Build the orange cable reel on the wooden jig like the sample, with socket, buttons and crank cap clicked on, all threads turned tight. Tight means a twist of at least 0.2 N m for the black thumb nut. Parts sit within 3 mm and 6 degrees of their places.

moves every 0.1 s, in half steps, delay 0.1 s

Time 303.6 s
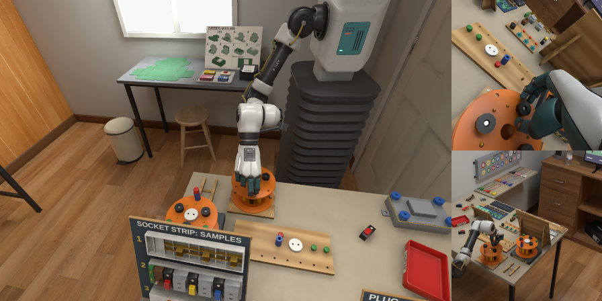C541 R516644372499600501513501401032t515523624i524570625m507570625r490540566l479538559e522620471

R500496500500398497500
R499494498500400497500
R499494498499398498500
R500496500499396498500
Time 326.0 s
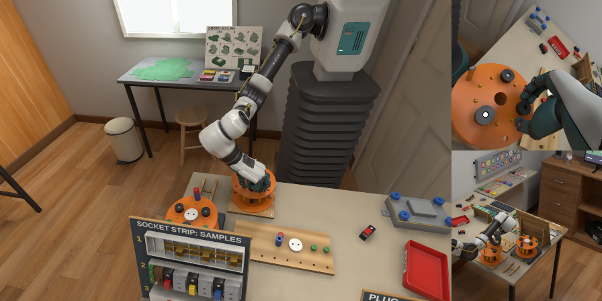C541 R516644372500600500599500487032t515523624i524570625m506571625r490540566l479540559e522606443

hold
Rt500501500m500499500
R503496500t500504500i500496500m500495500
hold
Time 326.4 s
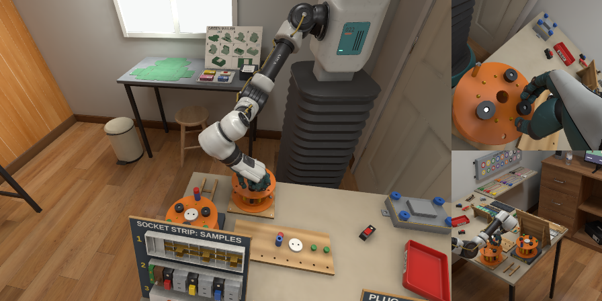C541 R516644372500600500599500488031t515524624i524570625m506570625r490540566l479540559e523606443

Rt500504500i500496500m500495500
Rt500504500i500496500m500495500
Ri500496500m500499500
Ri500499500m500498499
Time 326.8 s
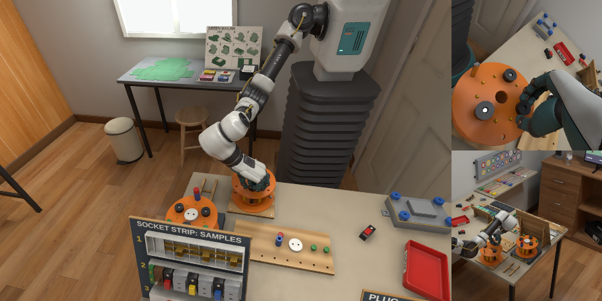C541 R516644372500600500599500488022t515528624i524565625m506565626r490540566l479540559e523606443

Rt501509498i499497499m500495498r500501498l500500498
Rt502515496i499493498m500492497r500500497
R501498504500530500500i499493498l500500497
R501498504500574500500t501514496i499491498m500491497r500500497
R502498506500600500500t501512496i499493498m500492497r500500497l501500498
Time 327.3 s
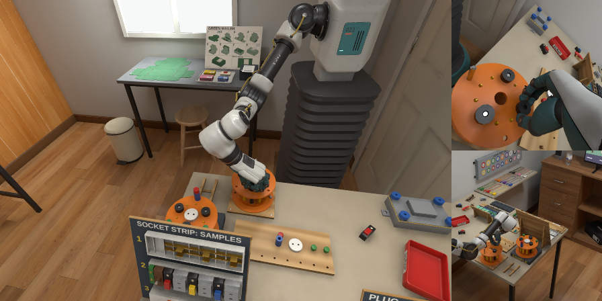C541 R516644372499600501593501464019t515530624i524565625m506564625r491540563l479540556e519609451

R504498505498606501500t502514496i498492498m500491497r500500497l501501498
R505498504498604501500t503517495i498491497m499490496r500500497l500501498
R504498502500604500500m499489496l500500498
R506498501500604500500t504517495r499501497l500500498
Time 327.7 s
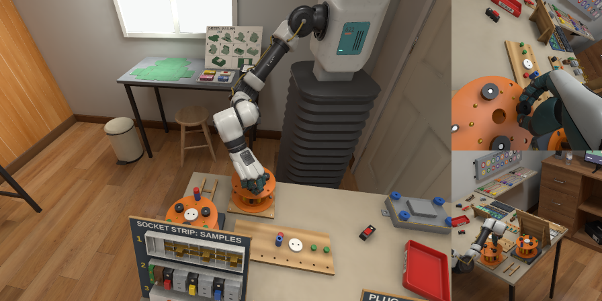C541 R516644372500600501543501409019t514531624i524564625m506564625r491540559l479540554e517615469

R506498501498602501500l500501498
R506498501498604501500
R506498501500606500500
R504498499501608502500m500491497r500502499l500501499
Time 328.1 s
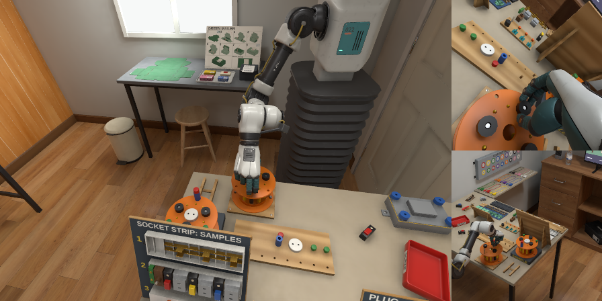C541 R516644372501600500469500405019t514530624i524564625m506564625r490541557l478541552e534626469

R504498499501610502500
R504498499501612502500
R504500499501614502500
R504500499501614502500
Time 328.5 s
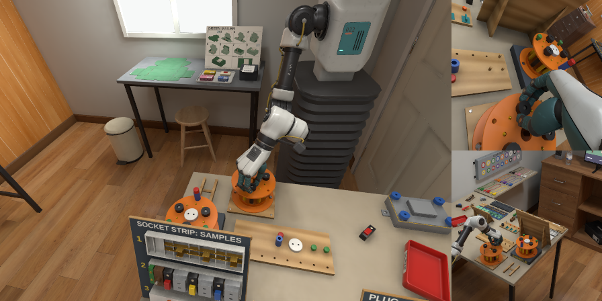C541 R516644372501600499410501457019t515530624i524564625m506564625r490543556l478542551e556628455

R502498499503614500500
R502498499503608500500
R503498500501572502500
R504498502501528502500
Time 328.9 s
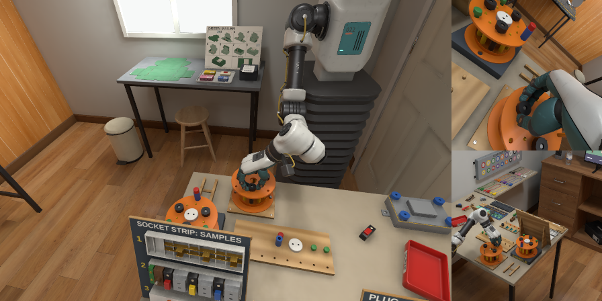C541 R516645372500600500404500527019t514530624i524564625m506564625r490543556l478542551e561620439

hold
hold
R503496500500498500500t503514496i499493498m500493497
R503496500500486500500t501505499i500497500m500497499
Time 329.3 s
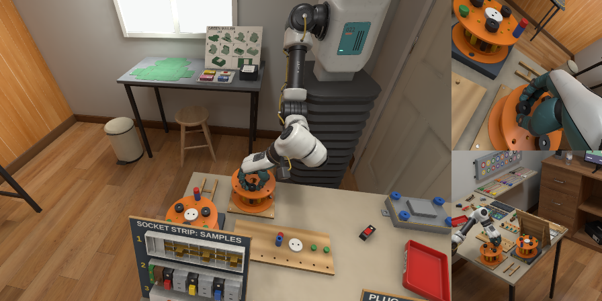C541 R516644372500600500404500528019t515530624i524564625m506564625r490543556l478542551e561620439

R504496502500448500500t500499500i500501500m500501500
R504496502500412500500t499497500i500503500m500503500
R502498503500392500500t499496500i500504500m500505500
R502496503500390500500t499495500i500505500m500506500r500498503l500500502
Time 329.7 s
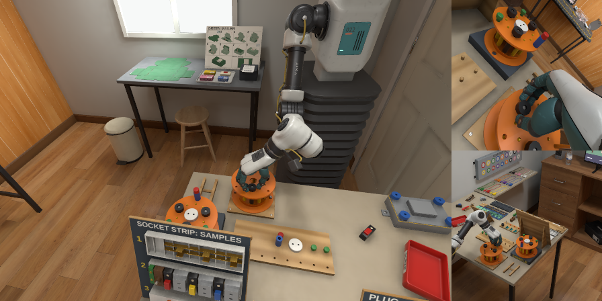C541 R517645372500600500404501474026t515527624i524568625m506567625r490543556l478542551e559627450

R501496504500390500500t500496500r500498506l501498505
R501496502499388498500i500501500m500501500r500498506l501496504
R501496502499390498500r500500502l501498504
R501496502499394498500r500500502l500500503
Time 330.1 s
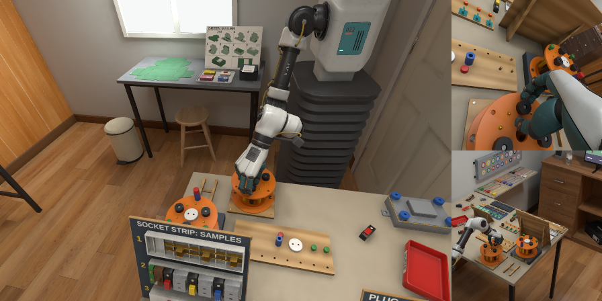C541 R516644372500600501453501412032t515523624i524571625m506570625r490540562l479539556e541628466

R502496503499394498500r500500502l500500503
R501496502499394498500
R500496503499396498500r500500502
R498494501500400497500r500500502
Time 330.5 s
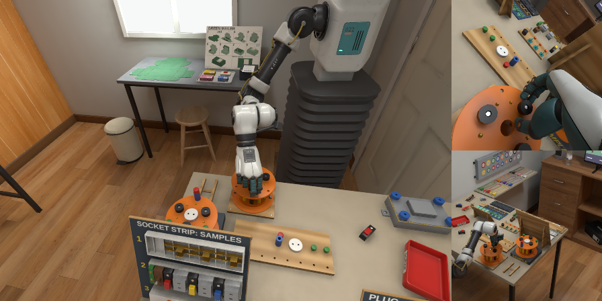C541 R517645373499600500529501404032t515523624i524570625m506570625r490540564l479539559e519618471

R498494501500400497500
R499496498499398498500m501500500
R499496498500396500500
R502496499500394500500
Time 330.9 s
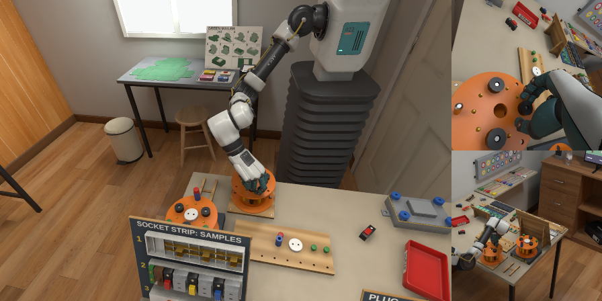C541 R516645372499600500586501449032t515523624i524570625m507570625r490540566l479539559e517610456

R503494500502410499500
R504494502502452499500
R501496504500486500500
R499496506
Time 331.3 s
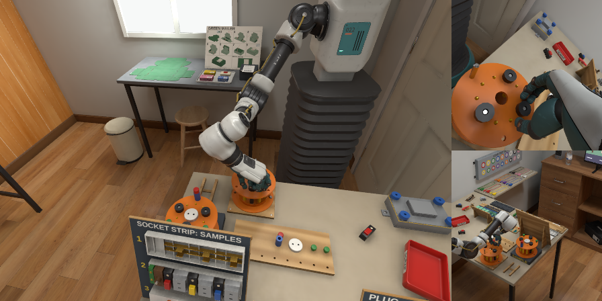C541 R516644372500600500599500488032t515523624i524570625m507570625r490540566l479539559e522606444

hold
hold
Rt500505500i500495500m500495500
hold
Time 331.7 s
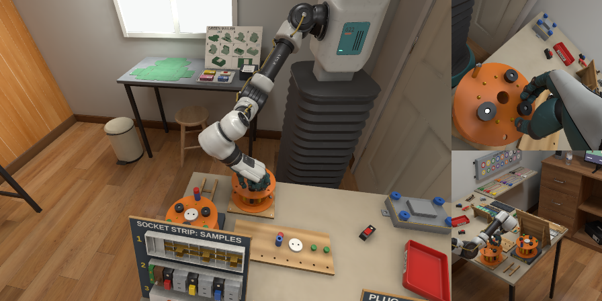C541 R516644372500600500599500488030t515524624i524569625m507569626r490540566l479539559e522606444

R503496500t500505500i500495500m500494500
Rt500504500i500496500m500499500
Ri499499500m499498499
Rt501507498i499497499m499495498r500500498l500500499
Rt501512496i499495498m499493497r500500497l501500497
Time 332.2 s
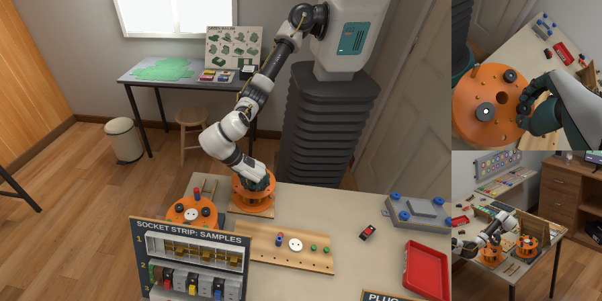C541 R516644372500600500599500488021t515529624i524565625m506566626r490540565l479539559e523606443

Rr500500497
R501496502500504500500t501511497i499493498m500492497r500500497l501501497
R501496502500542500500m500493498r500500497
R501496502500584503500r500500497l500500498
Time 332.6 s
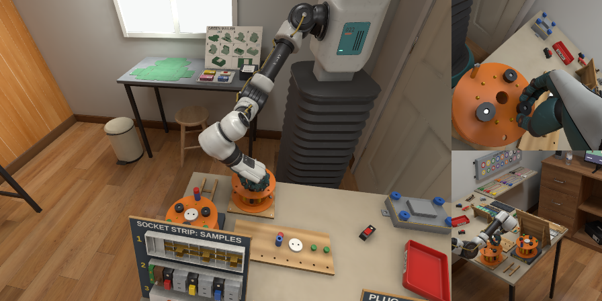C541 R516645372500600500597500476019t515530624i524564625m506565625r490540561l479540555e521608447

R502496506500604503500t501513496i499493498m500492497r500500497l500500498
R504498505500604500500t501516496i499492498m500491497l500500498
R502498503499604498500t502517495i499491498r500501498l500501498
R503498500498602501500m500490496
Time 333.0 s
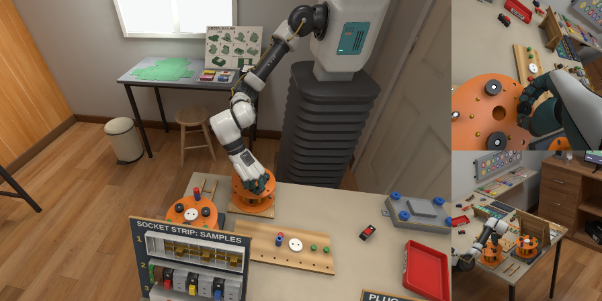C541 R516644372500600501554501416019t514531624i524563625m506565625r490540558l479540553e516614467

R506498501498602501500r500501498l500501499
R506498501498604501500i498491497r499501499l500501499
R503498500500604500500
R503498500501606502500t503516495i498492497r500502499
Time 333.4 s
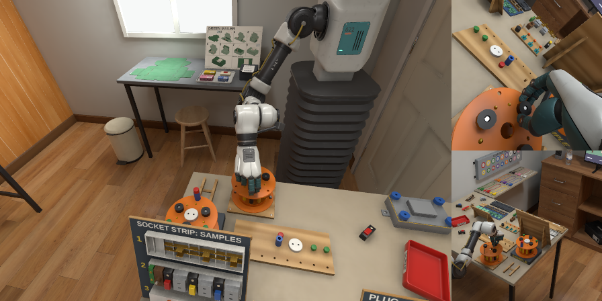C541 R516644372501600500483500402019t514531624i524563625m507565625r490541557l478541551e530624470

R503498500501610502500
R503498500501610502500
R503498500503612500500
R503498500503612500500
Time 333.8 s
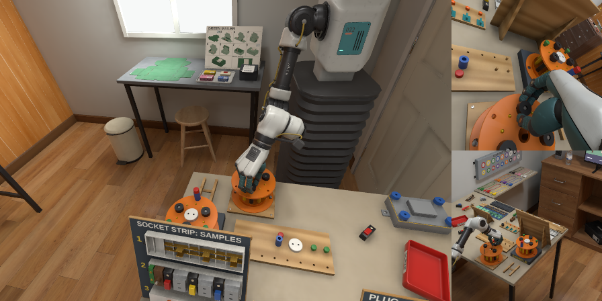C541 R516645372501600499416501445019t514530624i524563625m507565625r490543556l478541551e553629457

R503498500504612502500
R503498500504612502500m499491497
R503498500501598502500t502514496i499493498m499492497
R504496502501558502500
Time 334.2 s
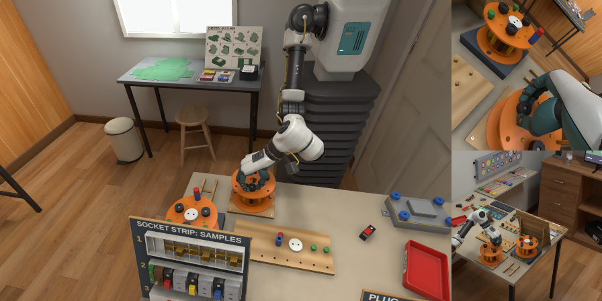C541 R516645372500600500402500521019t514530624i524563625m506565625r490543556l478541551e561621440

R502496503500520500500
Rt502511497i499494499m500493498
hold
R504498502500498500500t501508498i499496499m500496499
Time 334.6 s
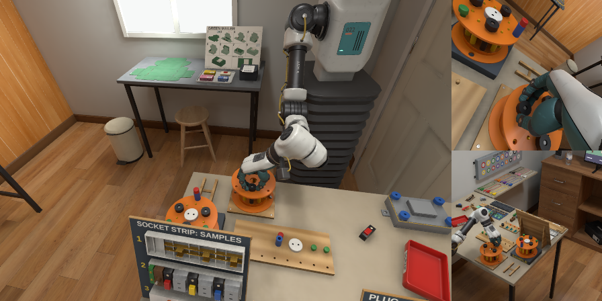C541 R516645372500600500404500529019t515530624i524564625m506564625r490543556l478541551e561620439

R503498500500494500500t500502499i500499499m500499499
R503496500500480500500t499499500i500501500m500501500
R502496503500446500500t499496500i500503500m500503500
R502496503500416500500t500495500i500504500m500505500
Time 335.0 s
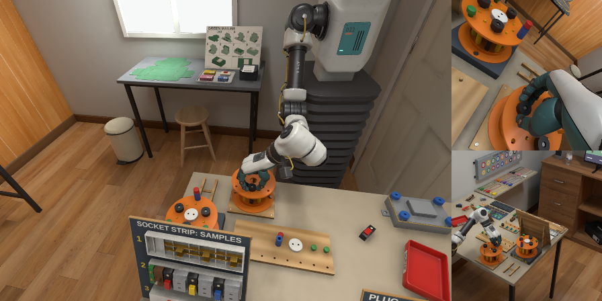C541 R517645372500600500401500511023t515528624i524566625m506566626r490543556l478541551e561622442

R502496503500402500500t500496500
R502496503499400498500m500502500
R501496502497400500500i500501500r500499502l500499501
R501496502497400500500t500499500i499501500r500497503l500499504
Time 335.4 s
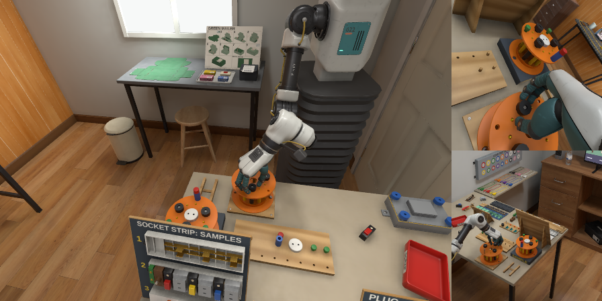C541 R517645372500600500419501442030t515524624i525569625m506570625r490543556l478541551e553629458

R501496502500402500500i499501500r500498506l500499503
R501496502500400500500r500499504l501499505
R501496502499400498500i500501500l501499504
R501496504499400498500r500500502l501499504
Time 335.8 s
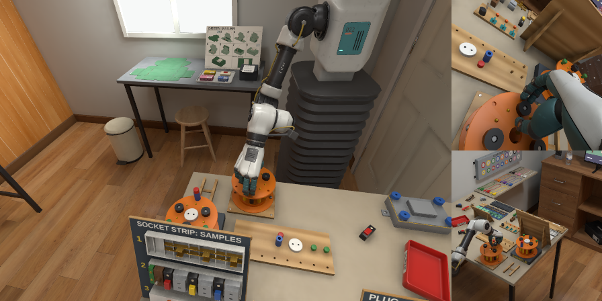C541 R517645372499600501479500402032t515524624i524570625m506570625r490540562l479539557e532625469

R500496503499400498500l500500502
R501496502500400497500r500500502
R500496500500400497500r500500502l500500501
R500496500500414497500r500500502
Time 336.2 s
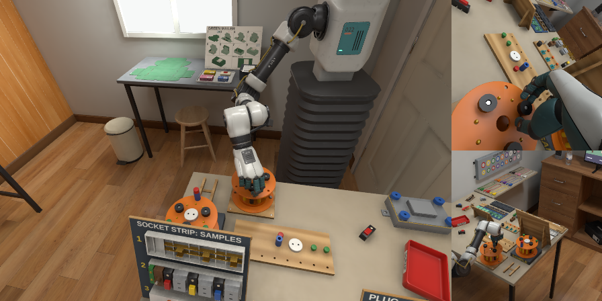C541 R517645373499600500550501413032t515524624i524570625m506570625r490540564l479539559e517615468

R500494500499448498500
hold
hold
hold
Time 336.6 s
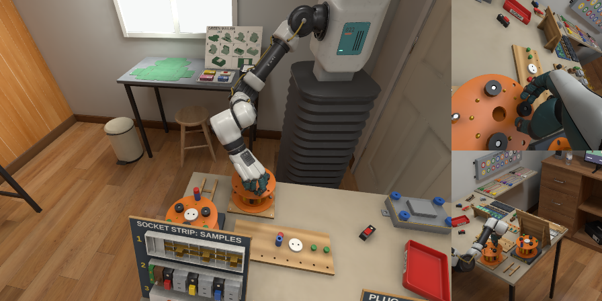C541 R516644372500600500568500427032t515524624i524570625m506570625r490540565l479539560e515612464

hold
hold
R500498500
hold
R501496502
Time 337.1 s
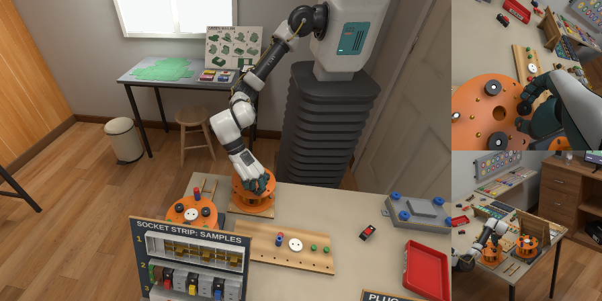C541 R516645372500600500568500427032t515524624i524570625m506570625r490540565l479539560e515612464

hold
hold
R503498500t500507500i500492500m500491500
R503500500t500511500i500488500m500488500
R503500500500502500500t500506500i500494500m500498499
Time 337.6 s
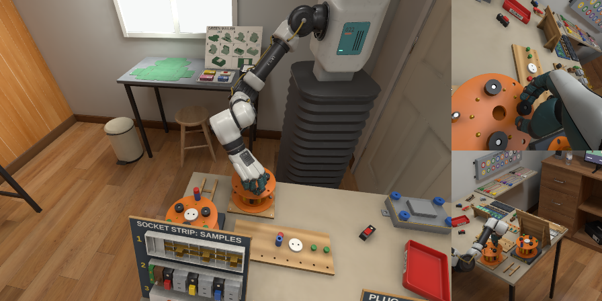C541 R516645372500600500568500427021t515528624i524564626m506565626r490540565l479539560e516612464

R501500502500506500500t501507497i499499498m500498497l500500499
R501500504500508500500t503522491i498493496m500491494r500500497l500500497
R502500503500508500500t504533485i497486494m499484493l501500497
R501498502500508500500t503524491i498489496m499487495r500500497
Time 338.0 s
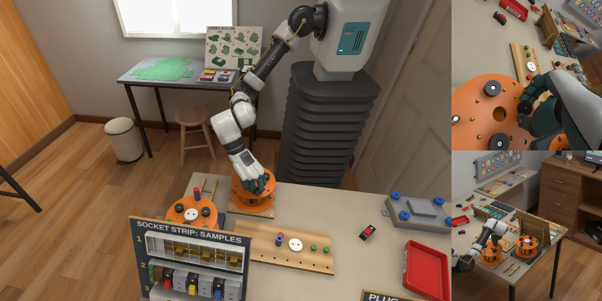C541 R516645372500600500565500424018t515532623i523564625m506565624r490540563l479539557e515613465

R503498500500514500500t503519493i499490497m500489496r500500497l501501498
R503498500501542502500l501500498
R504498502501570502500t502519493r500500497l500500498
R504498502500584500500t502523491i498489496m499488495r500500497l500500498
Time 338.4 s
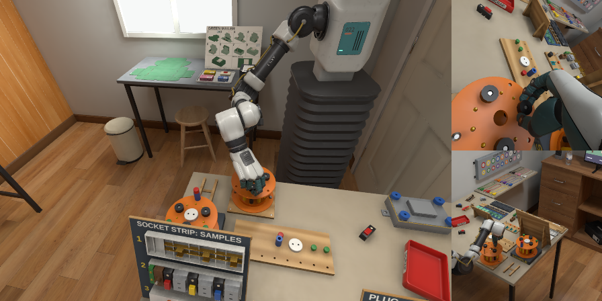C541 R516645372500600500540500408018t515531623i524564624m506565624r491540560l479539555e517616470

R504498502500588500500t503526489i497487496m499486494l500500498
R506498501500580500500t504530487i497485495m499484493r499501498l500501498
R506498501501568502500t505529487
R504498502501556502500t506526490i498488496m500485494l500501499
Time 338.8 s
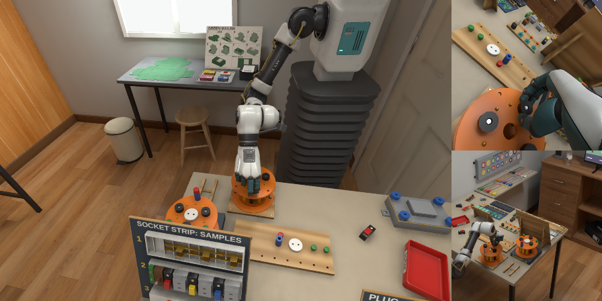C541 R517645372501600500484500401018t511532623i523563624m505565625r490541557l479540552e530624471

R501498502501544502500t508529487i498486495m500483493r500501499l500501499
R501498502501524502500t509529487
Rt510529487r500501499l500501499
Rr500501499
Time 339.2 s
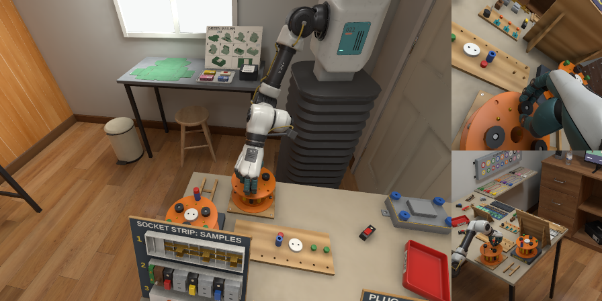C541 R517645372500600500464500407017t510532623i524563624m506566625r490542556l478542551e537627468

hold
R502498503500502500500
R502498503500510500500
R501498502500516500500t511529487r500501500
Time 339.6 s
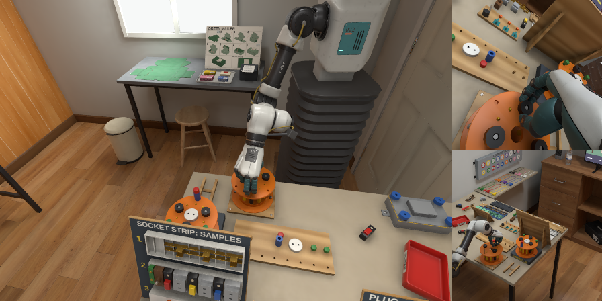C541 R517645372500600500462500408017t511532623i524563624m506566625r490542556l478542551e538628468

R501498502501520502500
R501498502501520502500
hold
R502498503502506499500t512530487
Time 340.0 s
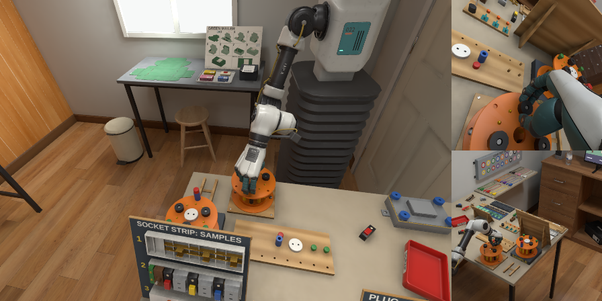C541 R517645372500600500452500413018t511532623i524563624m506566625r490543556l478542551e542629466

hold
hold
R502496503t509523491i498489496m500486494
Rt502508498i499496499m500495499
